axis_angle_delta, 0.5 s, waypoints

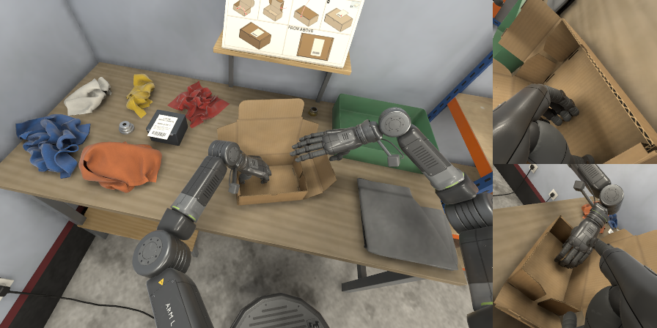R 576 -126 152, 15 12 -98, 3 99 13, 96, tips 16 17 107, 26 141 99, 5 154 102, -18 145 97, -38 122 86. L 600 82 19, 13 1 -99, 2 100 1, 57, tips 15 -11 125, 21 -83 125, 4 -83 125, -12 -83 121, -28 -85 109. Base. Camera 211 214 734, 54 -14 -83, -16 -99 6

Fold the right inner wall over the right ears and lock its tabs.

right position: -0.1 -2.8 1.4; rotation: -0.99 0.13 -0.01 1.4; gripper: 9.6; thumb: 0.0 0.1 0.0; index: 0.0 0.0 0.0; middle: 0.0 0.0 0.0; ring: 0.0 0.0 0.0; little: 0.0 0.0 0.0
left position: -0.1 0.0 -0.9; rotation: 1.00 0.05 0.07 1.3; gripper: 6.0; thumb: 0.0 0.0 0.0; index: 0.0 -0.6 0.1; middle: 0.0 0.0 0.0; ring: 0.0 0.0 0.0; little: 0.0 0.0 0.0
base: 0.0 0.0 0.0
